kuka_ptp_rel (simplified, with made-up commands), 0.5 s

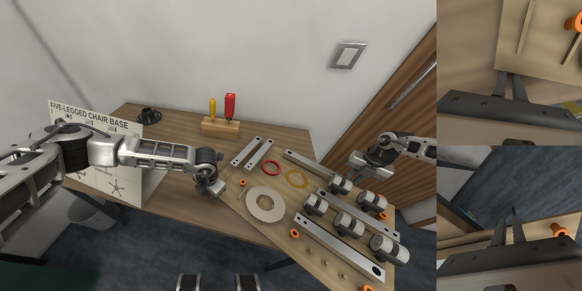R joints 73 65 -104 60 -79 63 34, 423 -525 14, -4 4 -100, -66 -75 0, 14. L joints 72 20 -105 100 -114 71 46, 367 29 13, 4 -3 -100, -65 -76 0, 14. Torso joints 433. Base. Head 0 46. Camera 120 0 527, 69 0 -72, 0 -100 0

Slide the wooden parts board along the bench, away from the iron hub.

R: PTP_REL {A1 -0.43, A2 3.22, A3 -0.09, A4 2.58, A5 0.14, A6 -1.07, A7 4.10}
L: PTP_REL {A1 1.45, A2 -2.85, A3 -0.03, A4 -8.21, A5 4.18, A6 -2.30, A7 -10.74}
